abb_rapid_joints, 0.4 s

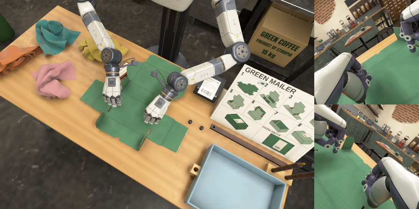R joints 76 16 -94 72 31 -31 65, 714 62 35, 29 27 -92, 84 39 38, 0, tips 21 44 80, 17 47 124, 6 44 74, -10 40 66, -22 38 60. L joints 55 43 -63 87 31 -39 49, 717 205 34, 35 -17 -92, -92 11 -37, 0, tips 21 -44 80, 17 -48 125, 6 -43 74, -10 -41 66, -22 -39 60. Torso joints 618. Base. Camera 1017 343 884, -41 -13 -90, -45 89 7
T_ROB_R: MoveAbsJ [76.3,15.8,-94.0,72.1,31.4,-31.2,65.4], vmax, fine, tool0;
T_ROB_R: g_MoveTo 0.0;
T_ROB_R: Set_thumb [20.9,43.8,80.4];
T_ROB_R: Set_index [17.4,46.5,124.1];
T_ROB_R: Set_middle [5.9,43.8,74.3];
T_ROB_R: Set_ring [-10.1,40.4,66.3];
T_ROB_R: Set_little [-22.3,38.4,60.1];
T_ROB_L: MoveAbsJ [55.4,43.2,-62.7,86.9,31.3,-38.8,48.6], vmax, fine, tool0;
T_ROB_L: g_MoveTo 0.0;
T_ROB_L: Set_thumb [21.1,-44.3,80.3];
T_ROB_L: Set_index [17.2,-47.8,124.5];
T_ROB_L: Set_middle [6.3,-43.4,74.1];
T_ROB_L: Set_ring [-9.6,-40.7,65.7];
T_ROB_L: Set_little [-22.3,-38.9,60.2];
Set_torso [618.4];
Set_base [0.0,0.0,0.0];

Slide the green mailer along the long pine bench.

T_ROB_R: MoveAbsJ [72.6,13.5,-92.4,69.1,25.5,-33.7,68.4], vmax, fine, tool0;
T_ROB_R: Set_thumb [20.8,43.9,80.5];
T_ROB_R: Set_index [17.1,49.0,124.9];
T_ROB_R: Set_middle [5.9,43.8,74.2];
T_ROB_R: Set_ring [-10.2,39.8,66.8];
T_ROB_R: Set_little [-22.3,38.4,60.0];
T_ROB_L: MoveAbsJ [53.6,41.0,-63.4,84.3,24.3,-39.1,54.0], vmax, fine, tool0;
T_ROB_L: Set_thumb [21.4,-44.1,79.8];
T_ROB_L: Set_index [17.0,-47.7,124.4];
T_ROB_L: Set_middle [6.1,-43.0,74.6];
T_ROB_L: Set_little [-22.3,-38.9,60.1];
Set_base [0.1,0.1,0.0];
